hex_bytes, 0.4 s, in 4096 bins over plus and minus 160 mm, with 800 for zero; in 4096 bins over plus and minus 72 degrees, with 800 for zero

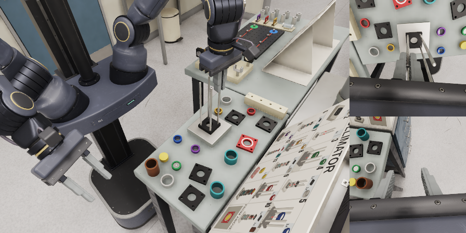R -214 453 243, 57 77 -30, -46 0 -89, 48. L 88 434 528, 0 100 0, -80 0 -60, 5. Base. Camera 630, -7 72 69, 100 9 0

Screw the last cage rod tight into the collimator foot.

8008008008008008009138007F08008047FE838FF9800800800
